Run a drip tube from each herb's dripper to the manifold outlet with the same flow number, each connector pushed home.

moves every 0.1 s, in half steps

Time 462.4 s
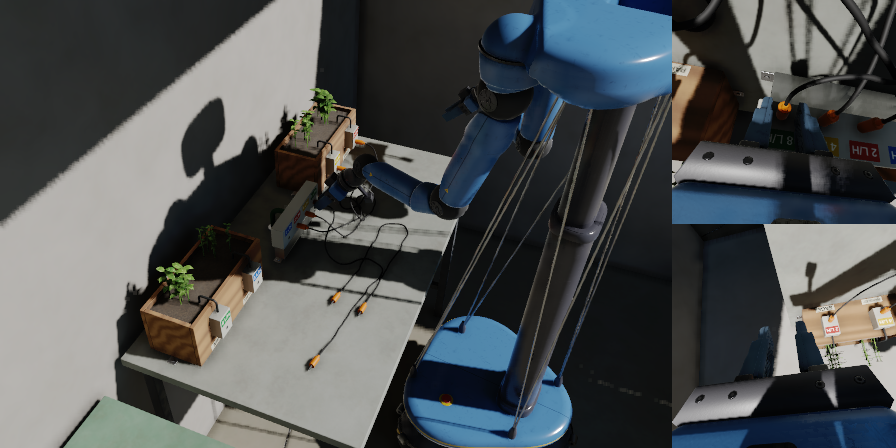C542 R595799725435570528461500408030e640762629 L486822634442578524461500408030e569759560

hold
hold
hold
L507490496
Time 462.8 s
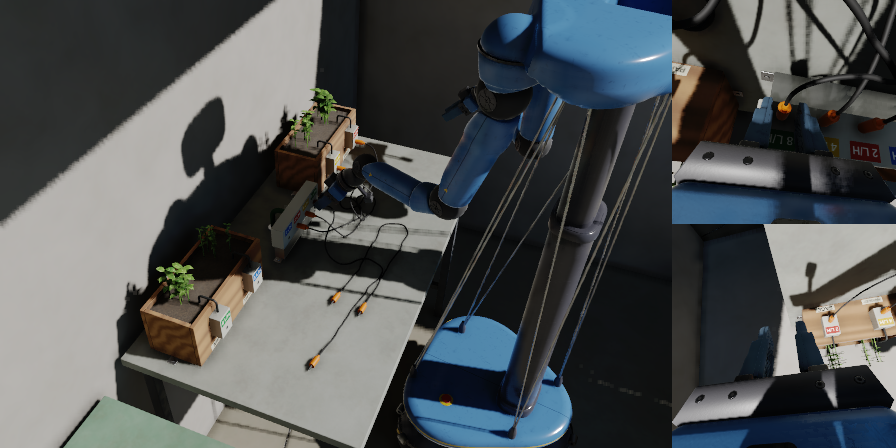C542 R595799725435570528461500408030e640762629 L486822634443578524461500408030e569759560

L518480491
L529468478500494500500
L534460464501486502500
L528468451501476504500
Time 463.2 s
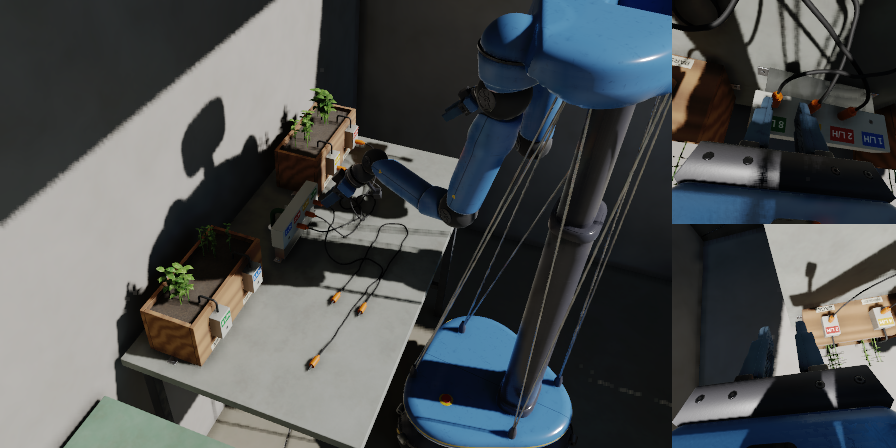C542 R595799725435570528461500408030e640762629 L493815628440578520468500405030e574761554

L517480440501468504500
L507490434499466504500
L503496433499464504500
L500498432501462504500
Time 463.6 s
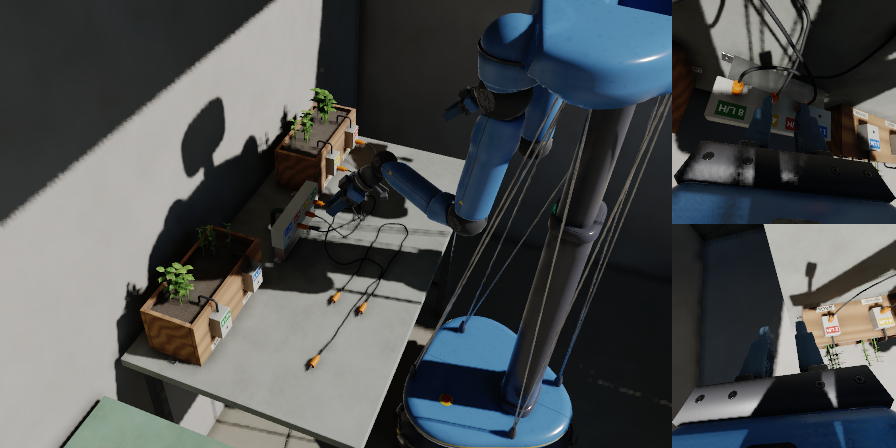C542 R595799725435570528461500408030e640762629 L494813614435576503495500400030e579762548

L502500431501462504500
L502500431499464502500
L502500429499464502500
L502500431499464502500
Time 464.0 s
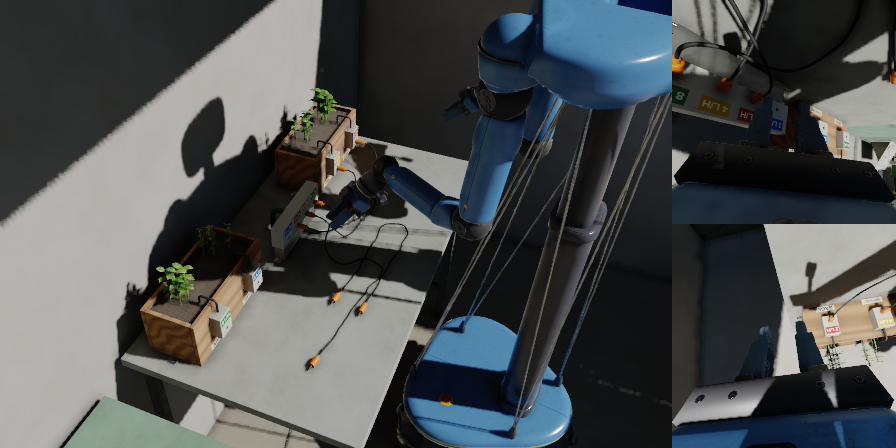C542 R595799725435570528461500408030e640762629 L495813598435574485523500403030e582762544

L502500431498464501500
L504500431499462498500
L504500431499462498500
L505500432499464498500
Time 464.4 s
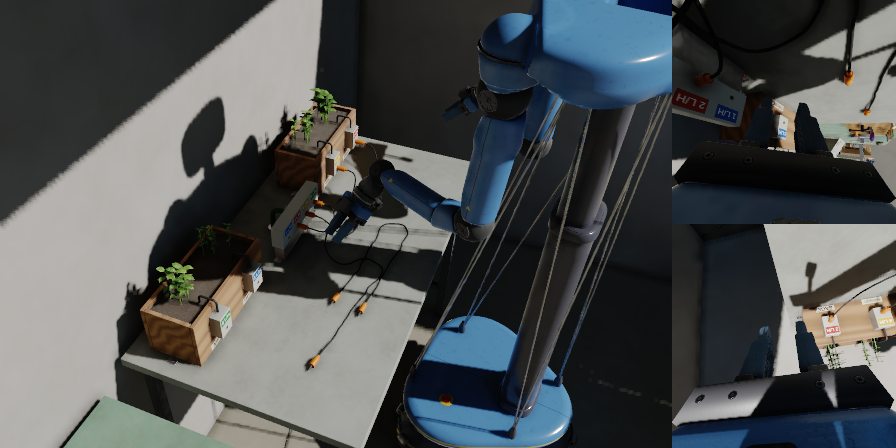C542 R595799725435570528461500408030e640762629 L496813583442575467550500413030e583762543

L507500432501464498500
L507502434501462498500
L507504434501462498500
L506508436503464497500
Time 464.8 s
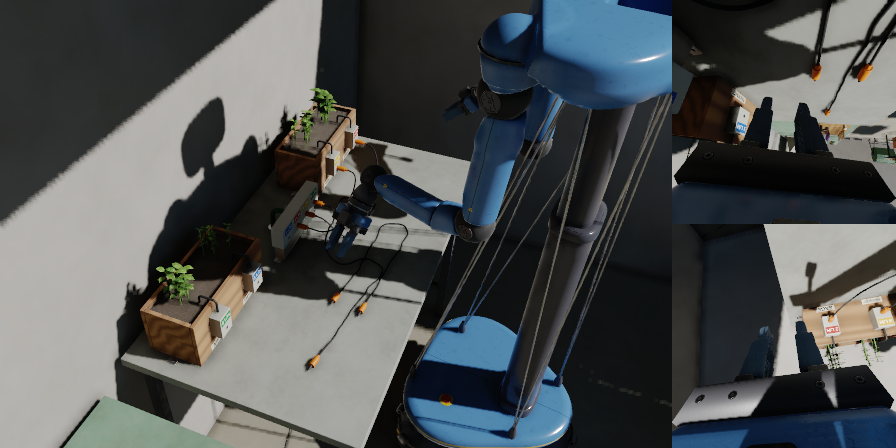C542 R595799725435570528461500408030e640762629 L497814568455576454572500431030e583762542

L506514438503466497500
L507518442503468497500
L507520448503472497500
L504516462501482498500
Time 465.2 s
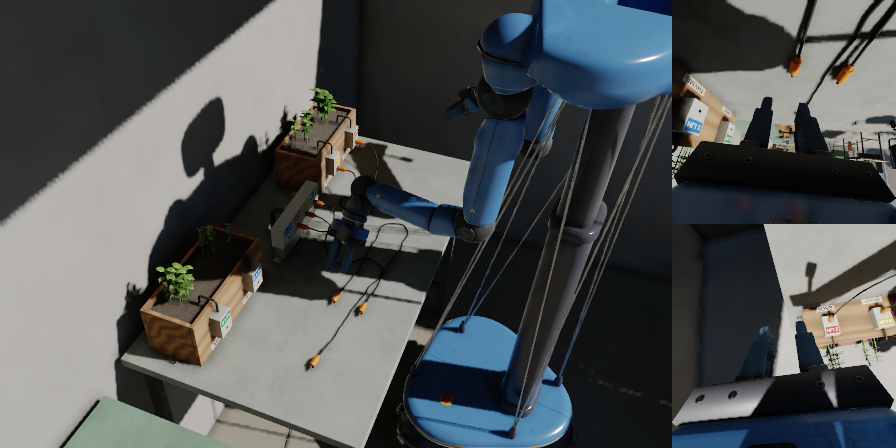C542 R595799725435570528461500408030e640762629 L498818556469579447586500449030e583762542

L502510477500490500500
L501504489
hold
hold
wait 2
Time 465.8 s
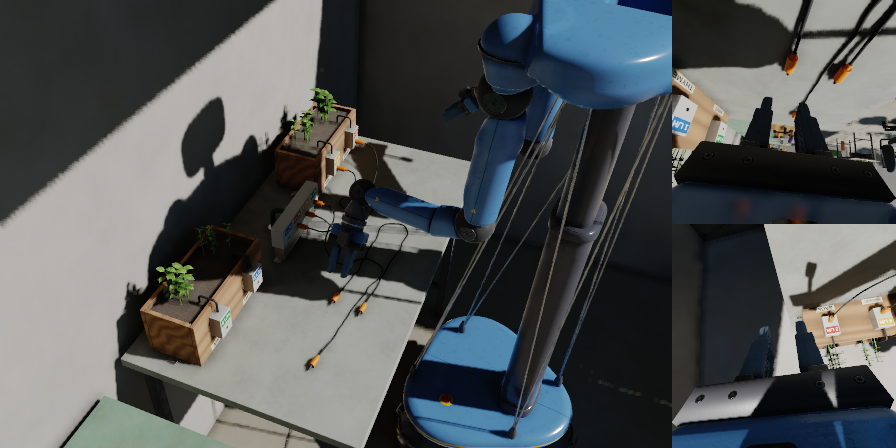C542 R595799725435570528461500408030e640762629 L499819553470579446587500451030e583762542

L502518501
L502540501
L503558497500502500500
L503568495
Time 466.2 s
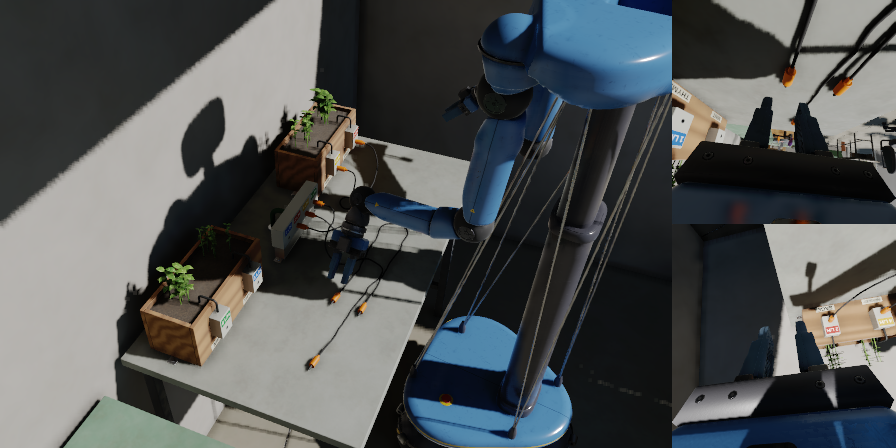C542 R595799725435570528461500408030e640762629 L499827553469579446587500451030e582762542

L500562492502502499500
L495548489
L496530491
L497516495
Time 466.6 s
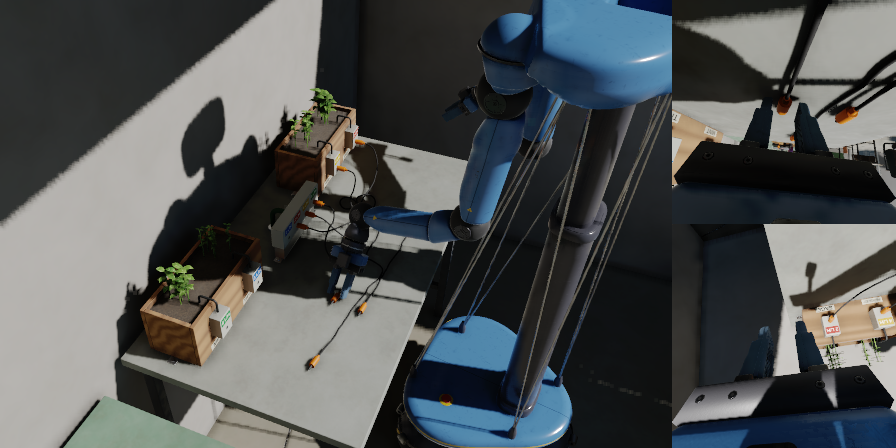C542 R595799725435570528461500408030e640762629 L499838551469579447587500450030e580762543

hold
L499500498
hold
hold
L500500500500500500470
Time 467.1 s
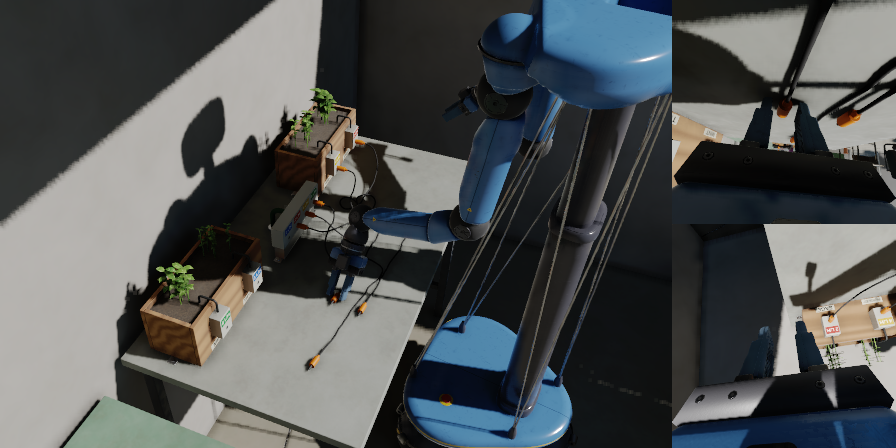C542 R595799725435570528461500408030e640762629 L498839551469579447587500450030e580762544

hold
hold
hold
hold
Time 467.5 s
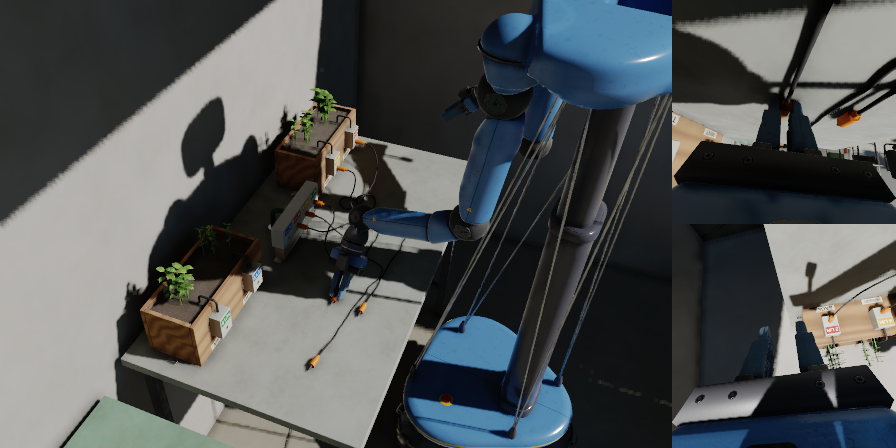C542 R595799725435570528461500408030e640762629 L498839551469579447587500450014e580762544

hold
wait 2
L500490500500502500500
L499478502498504501500
L497464505498512501500
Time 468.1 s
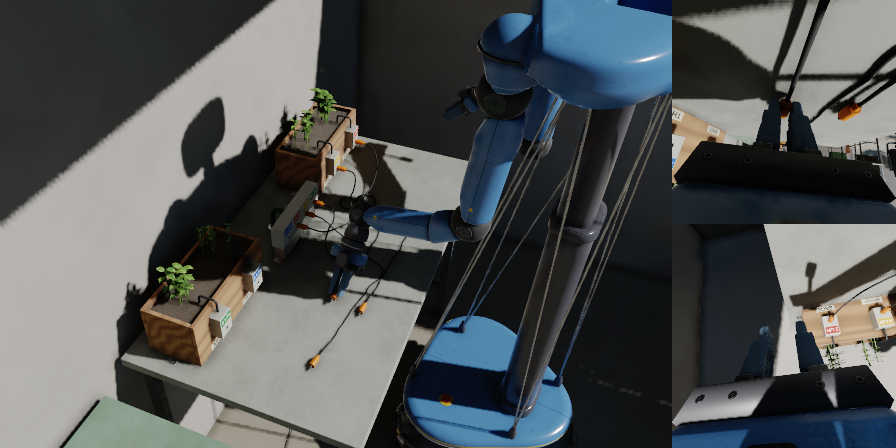C542 R595799725435570528461500408030e640762629 L498835551468579447585500448014e581762543

L493454506498522501500
L491454506497528503500
L492458508497532503500
L489462511497536503500
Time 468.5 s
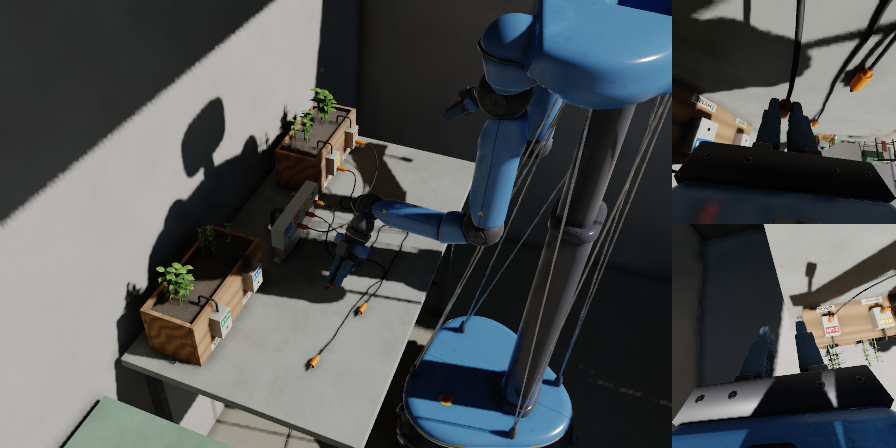C542 R595799725435570528461500408030e640762629 L496826553455577455571500430014e587762539

L487464514499536502500
L486468518499536502500
L483470521499536502500
L480474526499536502500
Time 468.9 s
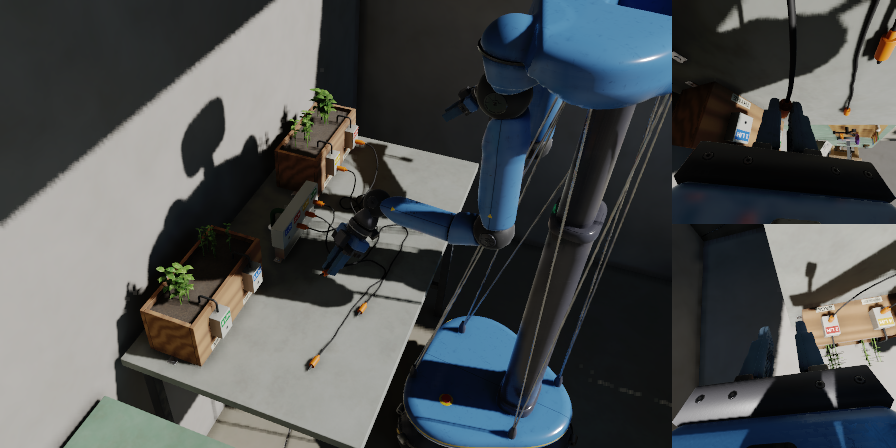C542 R595799725435570528461500408030e640762629 L492819558443576468549500413014e593762535

L479478528500536500500
L477482531500536500500
L478484533500536500500
L478486533500536500500
